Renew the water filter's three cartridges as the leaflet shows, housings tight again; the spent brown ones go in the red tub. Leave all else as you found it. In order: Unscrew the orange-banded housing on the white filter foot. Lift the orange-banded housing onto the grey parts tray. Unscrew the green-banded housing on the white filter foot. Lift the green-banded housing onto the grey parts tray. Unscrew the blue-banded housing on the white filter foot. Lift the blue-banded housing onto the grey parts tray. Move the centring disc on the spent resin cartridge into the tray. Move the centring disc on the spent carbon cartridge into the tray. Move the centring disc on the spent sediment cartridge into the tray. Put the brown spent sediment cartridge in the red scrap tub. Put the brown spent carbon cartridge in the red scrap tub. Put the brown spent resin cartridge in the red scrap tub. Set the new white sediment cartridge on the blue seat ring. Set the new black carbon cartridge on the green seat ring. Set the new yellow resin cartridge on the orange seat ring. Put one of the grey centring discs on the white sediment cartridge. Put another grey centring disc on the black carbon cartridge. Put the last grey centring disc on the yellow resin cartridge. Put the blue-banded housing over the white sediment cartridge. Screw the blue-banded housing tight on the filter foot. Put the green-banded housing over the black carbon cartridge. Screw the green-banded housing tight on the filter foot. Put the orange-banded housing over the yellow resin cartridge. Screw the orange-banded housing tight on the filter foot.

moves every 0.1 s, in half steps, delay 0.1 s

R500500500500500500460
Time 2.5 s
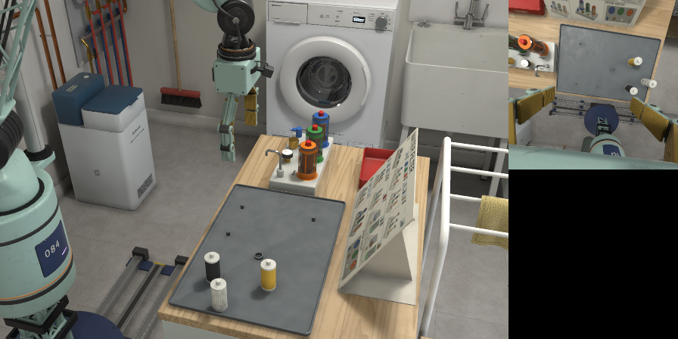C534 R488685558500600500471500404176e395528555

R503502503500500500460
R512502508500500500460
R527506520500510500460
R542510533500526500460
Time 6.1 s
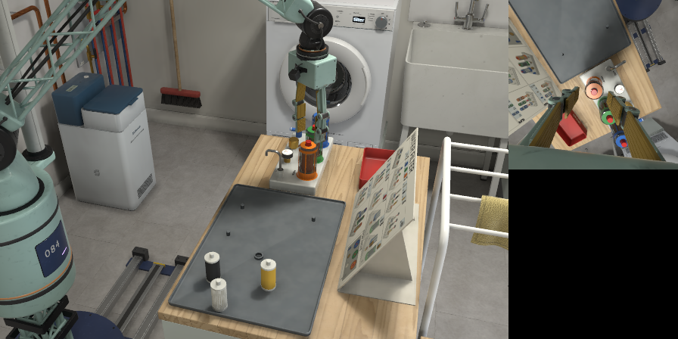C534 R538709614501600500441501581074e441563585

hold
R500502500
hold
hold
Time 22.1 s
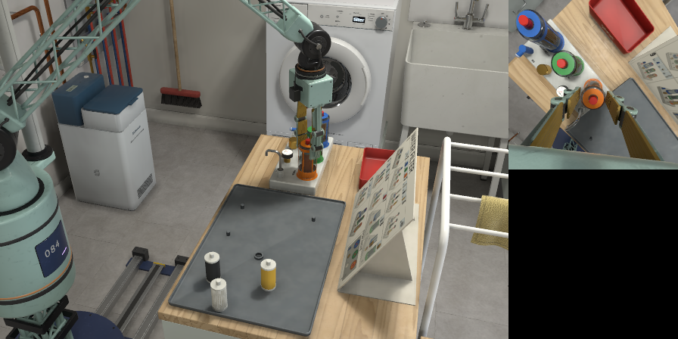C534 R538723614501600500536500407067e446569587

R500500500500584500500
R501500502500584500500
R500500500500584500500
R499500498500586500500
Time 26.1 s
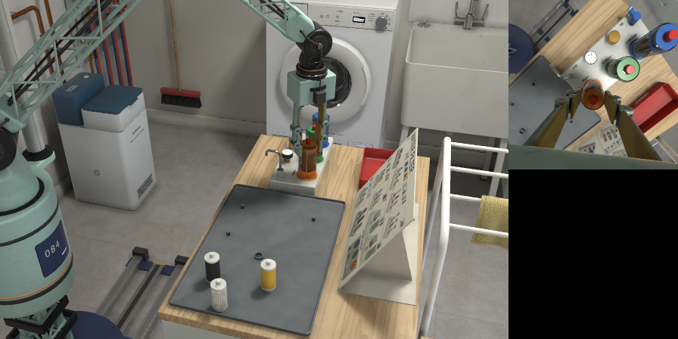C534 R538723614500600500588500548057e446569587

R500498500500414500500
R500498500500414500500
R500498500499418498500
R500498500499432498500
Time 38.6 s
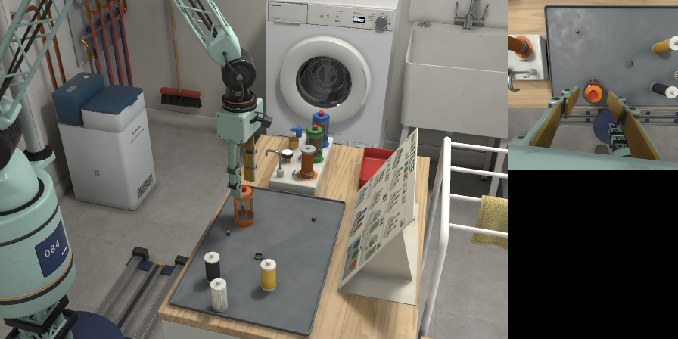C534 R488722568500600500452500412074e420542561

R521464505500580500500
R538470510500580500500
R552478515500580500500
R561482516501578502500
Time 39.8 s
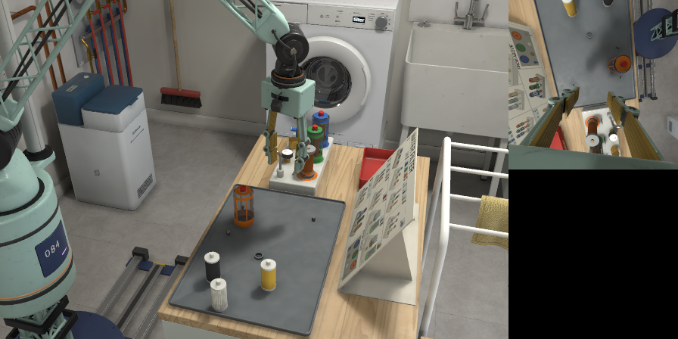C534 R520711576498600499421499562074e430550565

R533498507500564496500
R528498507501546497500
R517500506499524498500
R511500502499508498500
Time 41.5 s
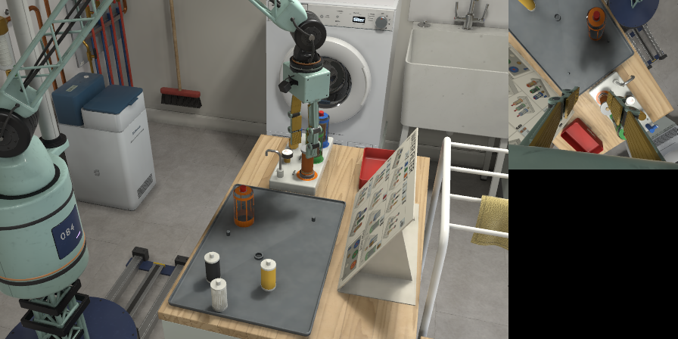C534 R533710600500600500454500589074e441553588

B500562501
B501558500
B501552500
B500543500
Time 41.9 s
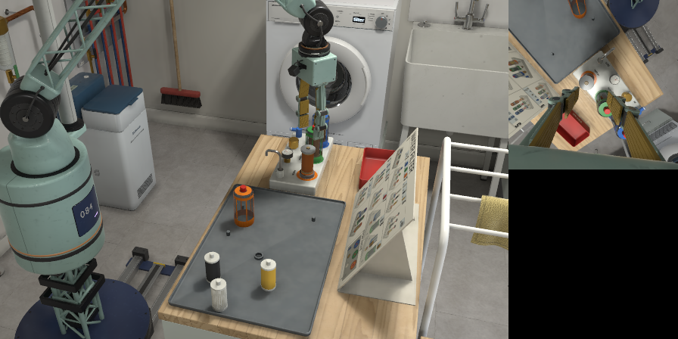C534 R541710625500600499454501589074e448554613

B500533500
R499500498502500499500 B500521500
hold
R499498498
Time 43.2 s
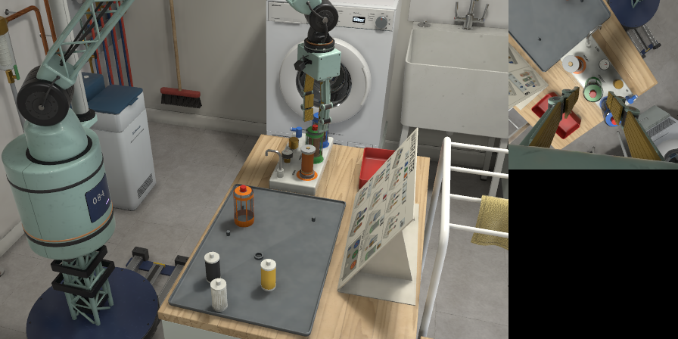C534 R545715638500600500454500589074e455555626

R500542500
R500528500
R500516500
R500508500
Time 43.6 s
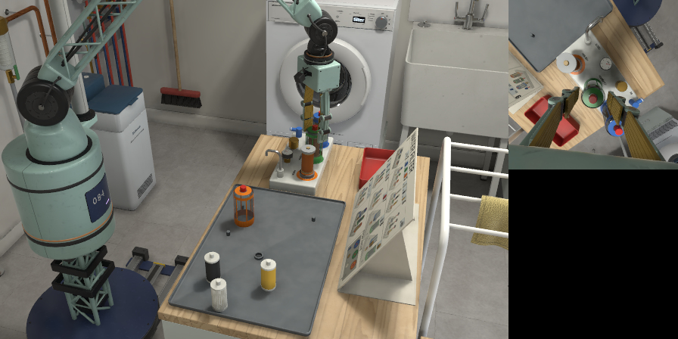C534 R545723638500600500454500589074e459559627

hold
hold
R500500500500500500474
hold
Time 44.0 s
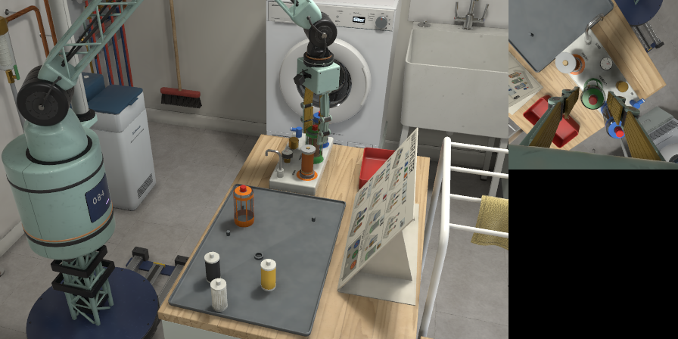C534 R545724638500600500454500589074e459560627

hold
hold
hold
hold
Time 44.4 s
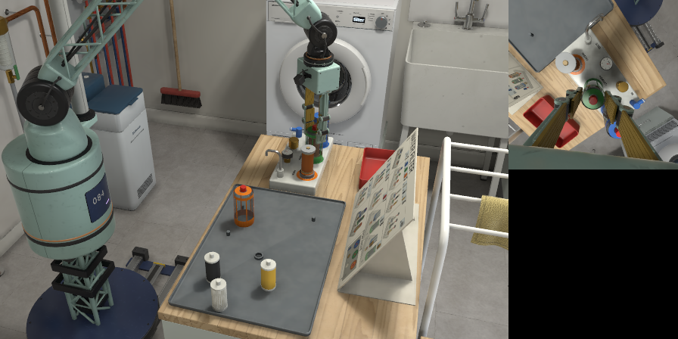C534 R545724638500600500454500589057e459560627

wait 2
R500500500500482500500
R500500500500462500500
R500500500500438500500
R498500501500422500500
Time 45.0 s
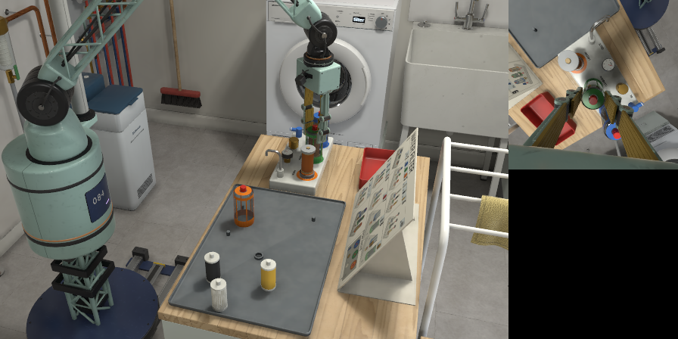C534 R545724638500600500443500582057e459560627

R498500501500414500500
R498500501500414500500
R498500501500414500500
R498500501500416500500
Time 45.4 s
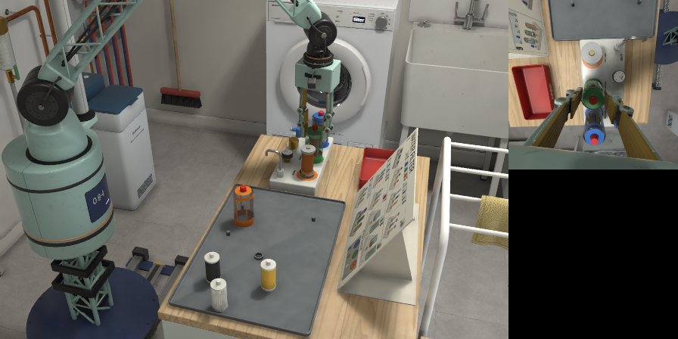C534 R545724638500600500407500537057e459560627

R500500500500416500500
R500500500500414500500
R498500501500414500500
R498500501500414500500
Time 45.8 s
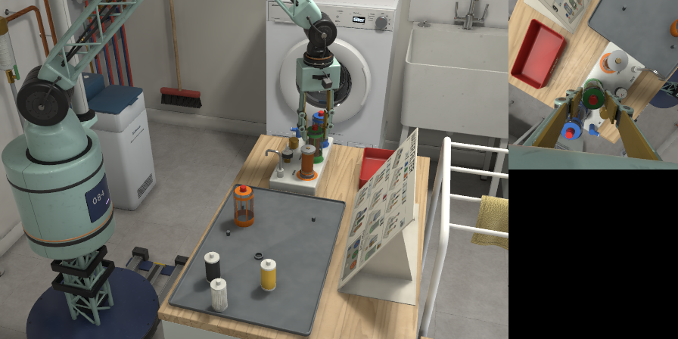C534 R545724638500600500403500477057e459560627

R500500500500414500500
R500500500500414500500
R500500500499416498500
R500500500499416498500
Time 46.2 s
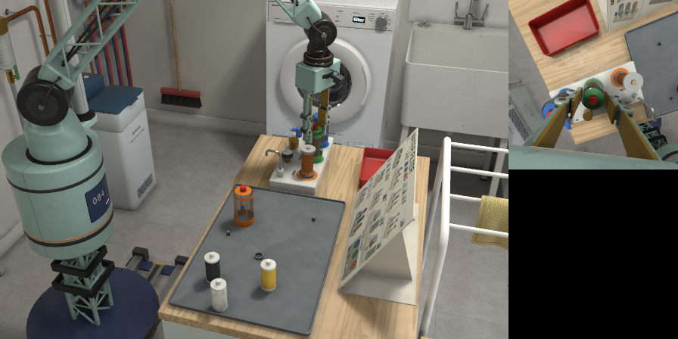C534 R545724638500600500435500424057e459559627

R500500500500414500500
R500498500500414500500
R500500500500414500500
R500500500500414500500
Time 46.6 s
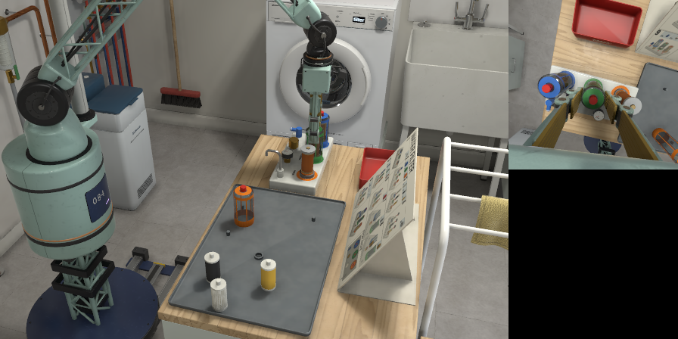C534 R545724638500600500490500400057e459559627

R500500500500414500500
R500498500500416500500
R500500500500416500500
R500500500500414500500
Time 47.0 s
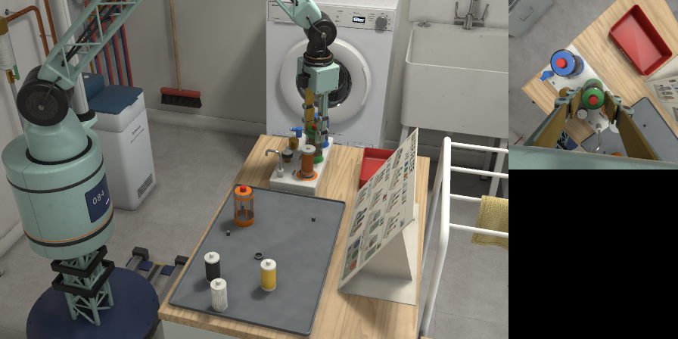C534 R545724638500600500550500413057e459559627

R500500500500414500500
R500498500500414500500
R500500500499414498500
R500500500499414498500
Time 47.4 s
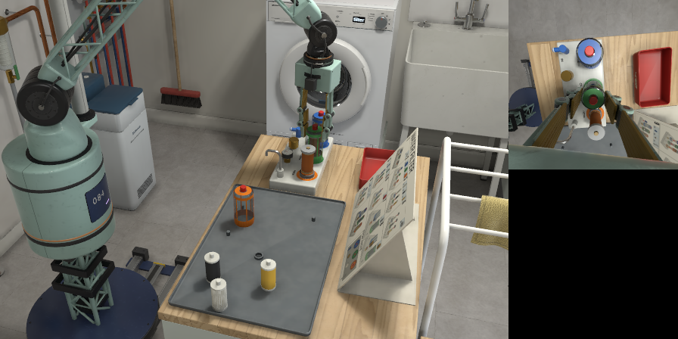C534 R545724638500600500591500459057e459559627

R500500500499416498500
R500500500499416498500
R500500500499414498500
R500500500499414498500
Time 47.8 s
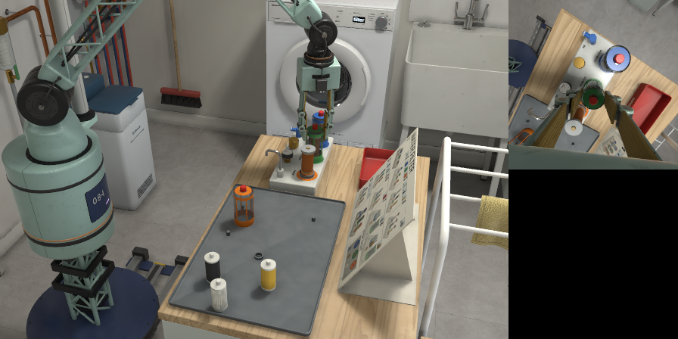C534 R545724638499600500598500519057e459559627

R500500500499414498500
R500500500499414498500
R500500500500414500500
R500500500500418500500
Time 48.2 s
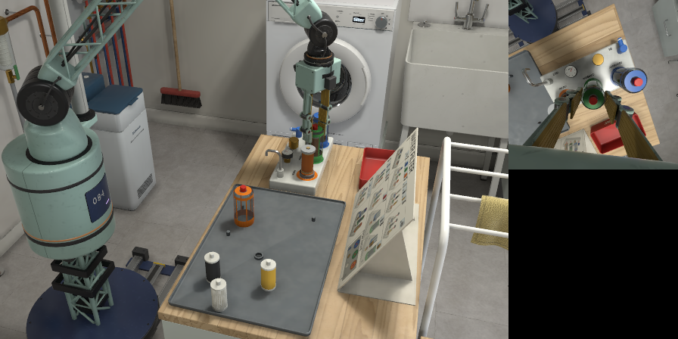C534 R545724638500600500569500573057e459559627

R500500500500432500500
R500500500500450500500
R500500500500474500500
hold
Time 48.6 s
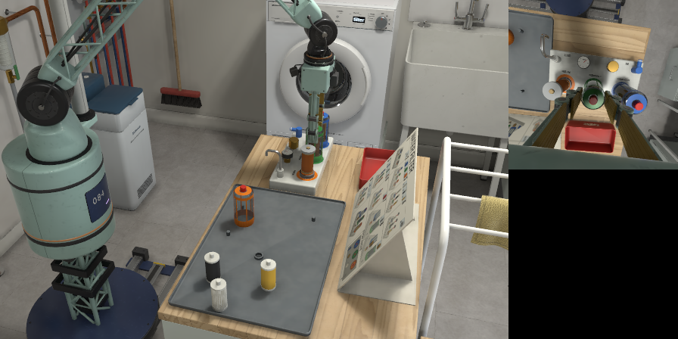C534 R545724638500600500526500597057e459559627

hold
R500500500500500500511
R500500500500504500500
R500500500500518500500
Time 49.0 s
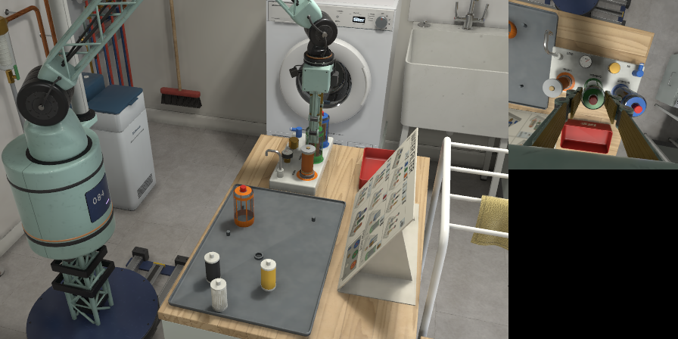C534 R545724638500600500522500598058e459559627

R501500502500536500500
R501500502500560500500
R500500500500576500500
R500500500500584500500
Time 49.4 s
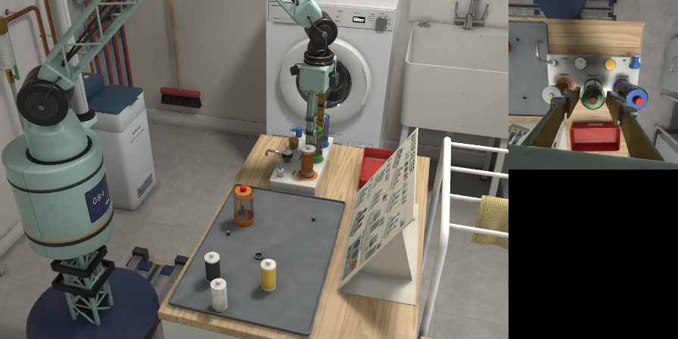C534 R545724638500600500545500589068e459560627

R500500500502584499500
R500500500500584500500
R499500498500584500500
R500500500500584500500
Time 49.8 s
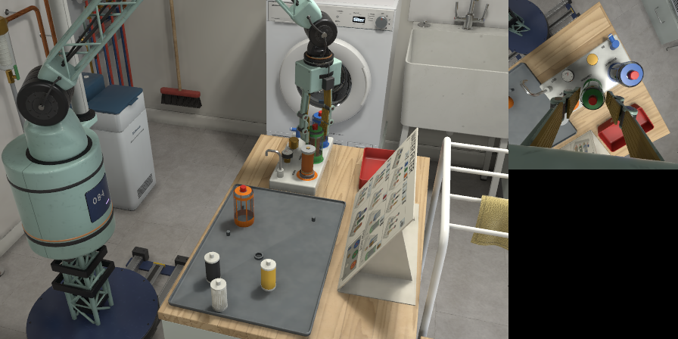C534 R545724638500600500588500547068e459559627

R498500501500586500500
R500498500500586500500
R500500500500584500500
R500500500500584500500
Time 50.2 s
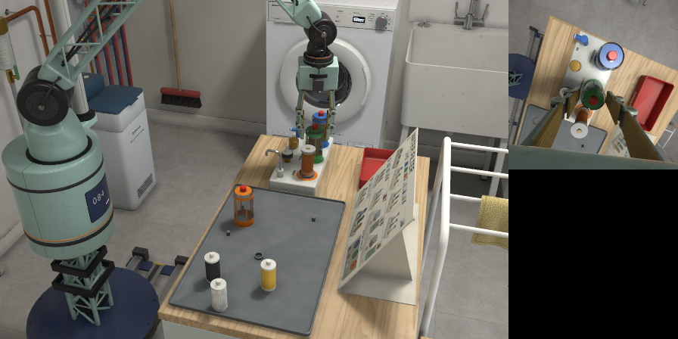C534 R545724638500600500599500487068e459559627

R500500500500584500500
R500500500500584500500
R500500500500584500500
R501500502500586500500
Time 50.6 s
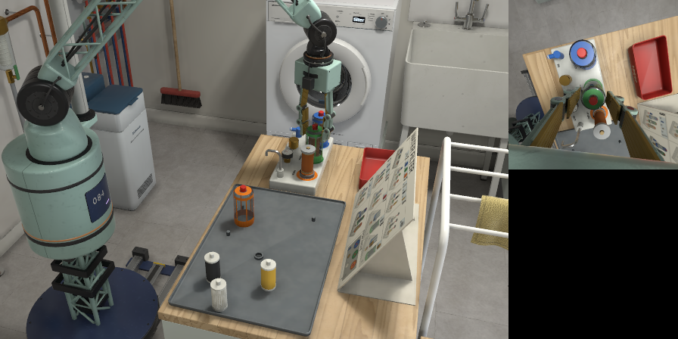C534 R545724638500600500574500433068e459559627

R501500502500584500500
R500500500500584500500
R500500500500584500500
R500500500502584499500
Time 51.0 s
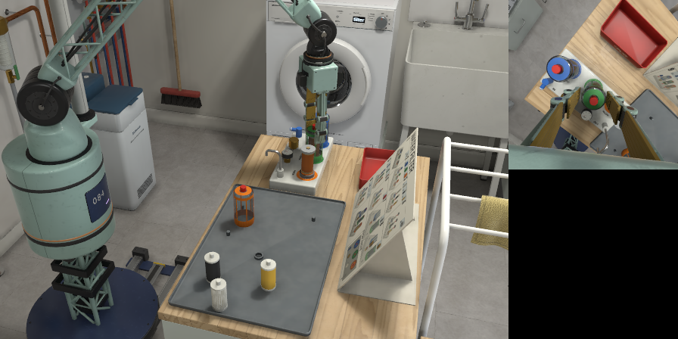C534 R545724638500600500522500402068e459559627

R500500500502584499500
R499500498500584500500
R500500500500584500500
R500500500500584500500
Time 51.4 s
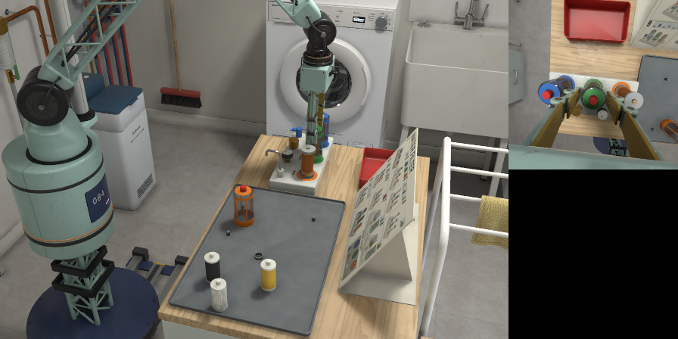C534 R545724638500600500462500408068e459559627

R500500500500586500500
R500500500500586500500
R500500500500584500500
R500500500500584500500
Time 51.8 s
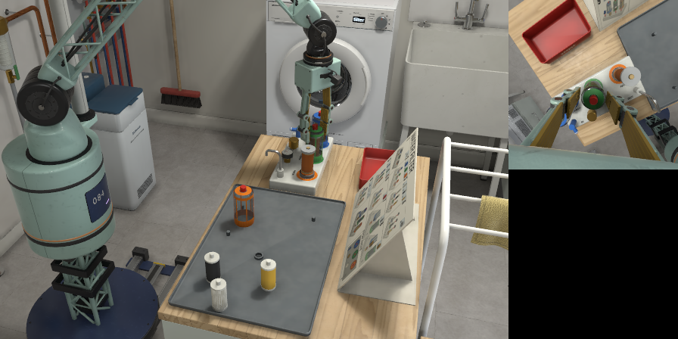C534 R545724638500600500415500447068e459559627

R500500500502582499500
R500500500502566499500
R500500500500548500480
R500500500500528500500
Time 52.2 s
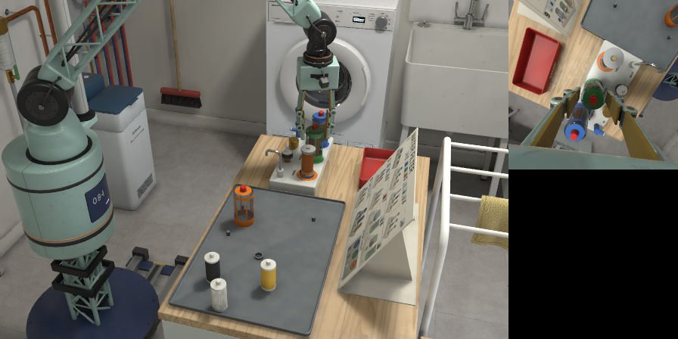C534 R545724638500600500400500501068e459559627

R500500500500508500500
R500498500500484500500
R500498500500464500500
R500498500500440500500
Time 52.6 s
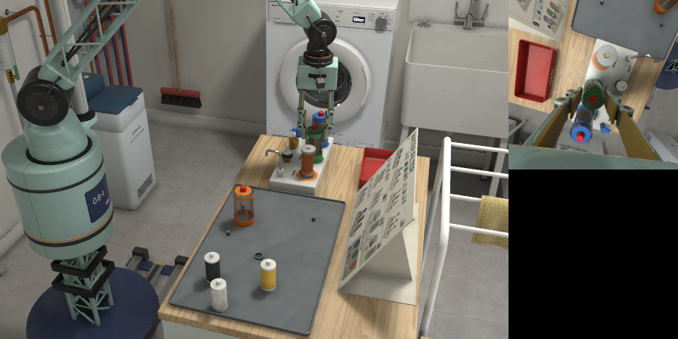C534 R545724638500600500400500509057e459559627

R500498500500424500500
R500498500500416500500
R500498500500416500500
R502498499500414500500
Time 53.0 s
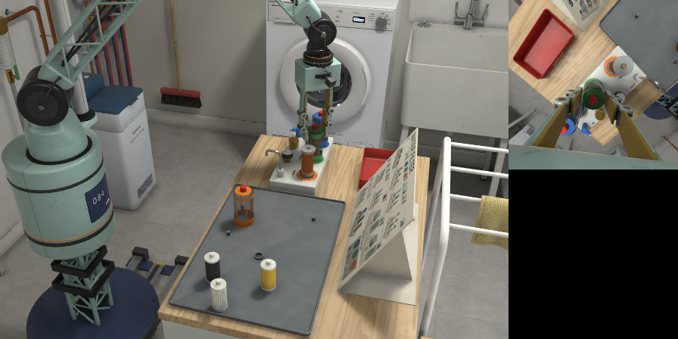C534 R545724638500600500408500460056e459559627

R502498499500414500500
R502498499500414500500
R503498501499416498500
R503498501499416498500
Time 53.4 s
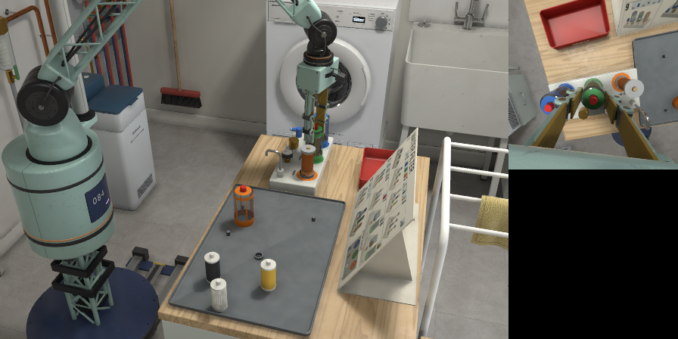C534 R545724638500600500448500414056e459559627

R503498501499416498500
R503498501499414498500
R503498501499414498500
R503498501499416498500
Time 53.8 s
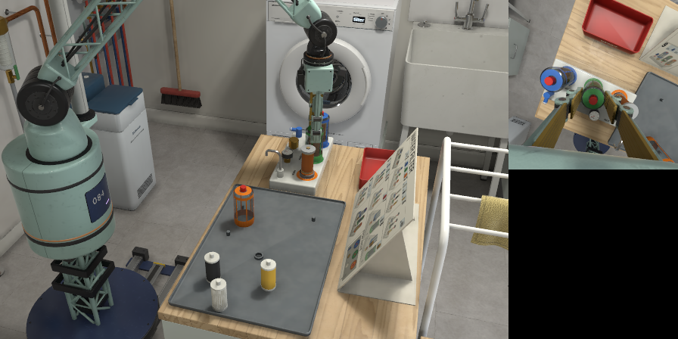C534 R545724638500600500507500400056e459559627

R503498501499416498500
R503498501499414498500
R501498502499414498500
R501498502499416498500
